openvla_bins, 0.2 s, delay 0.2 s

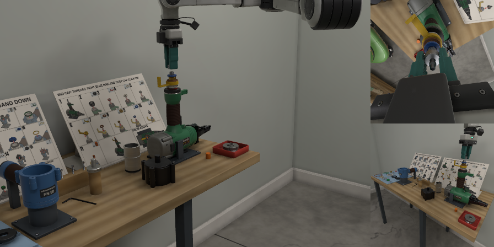R -48 -203 1497, 3 96 28, -42 -24 87, 25. Camera 555, -3 -96 -28

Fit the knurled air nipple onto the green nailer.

128 132 129 128 128 128 2
